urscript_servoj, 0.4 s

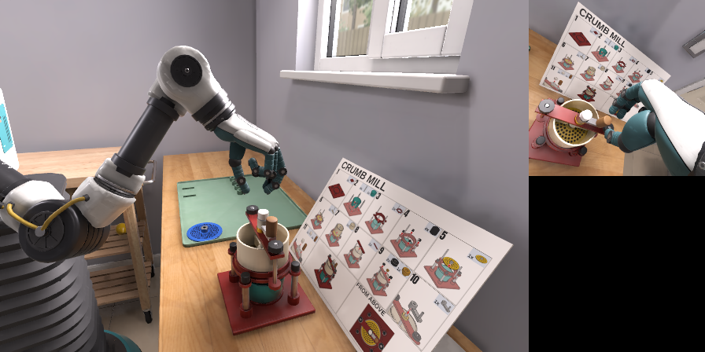R joints 49 41 99 28 -106 17, 535 -481 287, 3 -3 -100, 94 -35 3, 24, tips 15 27 125, 24 66 126, 6 66 125, -10 40 66, -21 39 60. Torso joints 308. Base. Camera 318 -907 490, 45 82 -36, 88 -48 1
servoj([0.8576, 0.7172, 1.7199, 0.4950, -1.8446, 0.3046])
rq_move(191)
set_thumb([0.015, 0.027, 0.125])
set_index([0.024, 0.066, 0.126])
set_middle([0.006, 0.066, 0.125])
set_ring([-0.010, 0.040, 0.066])
set_little([-0.021, 0.039, 0.060])
set_torso([0.308])
set_base([0.000, 0.000, 0.0000])

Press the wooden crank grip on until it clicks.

servoj([0.7501, 0.8142, 2.0199, 0.6416, -1.9819, 0.5215])
rq_move(192)
set_thumb([0.015, 0.027, 0.124])
set_index([0.023, 0.066, 0.126])
set_base([0.000, 0.000, -0.0001])
